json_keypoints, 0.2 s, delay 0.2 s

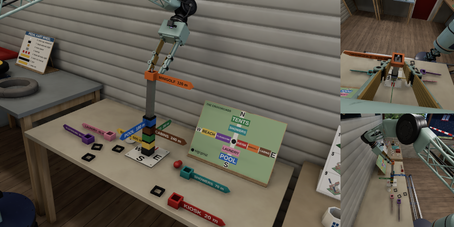R 579 -684 454, -65 0 -76, 0 100 0, 47. Camera -446 -1372 839, 78 45 -44, 53 -84 8
{"arm": {"points": [656.7, -683.8, 545.1, 579.0, -717.2, 453.6, 579.1, -649.9, 453.6]}}

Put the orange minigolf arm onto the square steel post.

{"arm": {"points": [657.5, -684.1, 461.7, 579.8, -710.8, 370.1, 579.9, -657.1, 370.2]}}
